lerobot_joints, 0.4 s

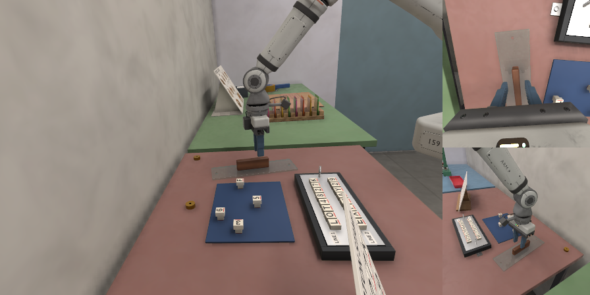R joints 32 47 93 0 40 -18, 554 -315 70, 0 0 -100, 25 97 0, 36. Torso joints 540. Base. Camera 894 394 397, -27 -89 -37, -94 32 -9
{"j1.pos": 32.5, "j2.pos": 47.4, "j3.pos": 92.8, "j4.pos": 0.0, "j5.pos": 39.9, "j6.pos": -17.9, "grip.pos": 33, "t1.pos": 540.2, "forward.pos": 0.0, "left.pos": 0.0, "turn_left.pos": 0.0}

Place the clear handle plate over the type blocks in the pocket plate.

{"j1.pos": 32.4, "j2.pos": 49.5, "j3.pos": 92.3, "j4.pos": 0.0, "j5.pos": 38.3, "j6.pos": -18.4, "grip.pos": 33, "t1.pos": 540.2, "forward.pos": -0.1, "left.pos": 0.0, "turn_left.pos": 0.0}
